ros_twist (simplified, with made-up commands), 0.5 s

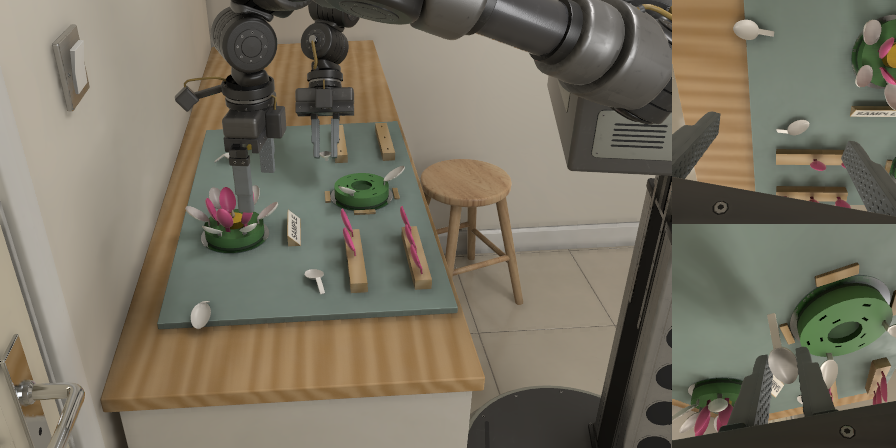R 540 -87 86, -7 53 -84, -99 -12 1, 23. L 571 273 205, 0 0 -100, 0 -100 0, 110. Base. Camera 299 1152 679, 15 -84 -51, -99 -16 -3

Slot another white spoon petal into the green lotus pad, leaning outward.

right_twist: {linear: {x: -0.187, y: 0.128, z: 0.019}, angular: {x: 0.62, y: 0.29, z: 1.01}}
right_gripper: {position: 0.021}
left_twist: {linear: {x: 0.000, y: 0.000, z: 0.000}, angular: {x: 0.00, y: 0.00, z: 0.00}}
left_gripper: {position: 0.110}
cmd_vel: {linear: {x: 0.000, y: 0.000}, angular: {z: 0.000}}
